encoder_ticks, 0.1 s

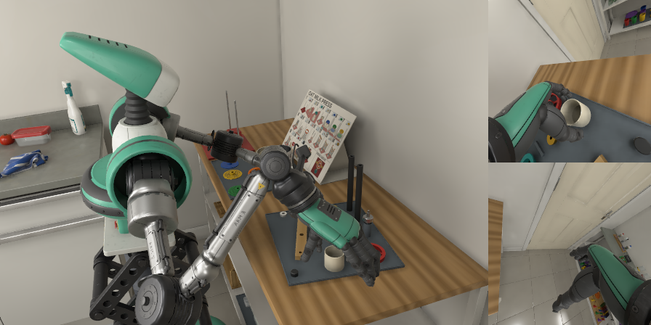R joints -6 62 58 117 53 -110 28, 334 -561 326, -1 0 -100, 77 -64 -1, 96, tips 15 -12 123, 21 106 124, 4 106 125, -13 107 122, -28 104 102. L joints 72 -10 -82 61 46 -56 32, 500 -240 55, -1 0 -100, -72 69 1, 71, tips 15 -4 125, 24 -90 126, 6 -90 125, -10 -40 66, -22 -39 60. Torso joints 267. Base. Camera 58 -1062 816, 21 87 -44, 96 -28 -8
1983,2755,2713,3378,2646,793,2363,96,15,-12,123,21,106,124,4,106,125,-13,107,122,-28,104,102,2862,1933,1110,2739,2569,1413,2408,71,15,-4,125,24,-90,126,6,-90,125,-10,-40,66,-22,-39,60,267,0,0,2048

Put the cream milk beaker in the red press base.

1983,2755,2713,3378,2647,793,2363,96,15,-12,123,21,106,124,4,106,125,-13,107,122,-28,104,102,2867,1933,1098,2734,2576,1423,2413,71,15,-4,125,24,-90,126,6,-90,126,-10,-40,66,-21,-39,60,267,0,0,2048
